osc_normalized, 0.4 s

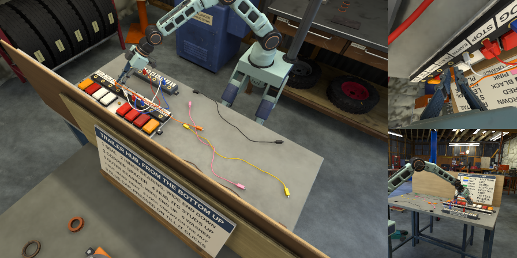R 664 -465 77, 59 -36 -72, 53 85 1, 12. Base. Camera 1154 274 836, -50 -31 -81, -56 83 3

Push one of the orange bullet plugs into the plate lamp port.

[-0.005, -0.001, -0.052, -0.013, 0.005, 0.013, 1.00, 0.000, 0.000, 0.000]
